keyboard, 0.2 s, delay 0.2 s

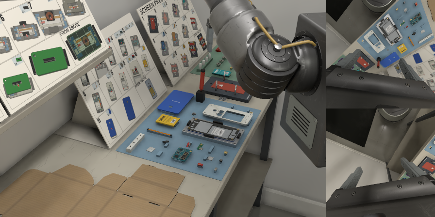R 682 538 1476, 0 100 0, -97 0 -24, 110. L 214 561 1400, 0 100 0, -97 0 -24, 110. Base. Camera 823, 2 49 87, 100 -4 0

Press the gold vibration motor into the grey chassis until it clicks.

R> a1 B 4 0 7.1
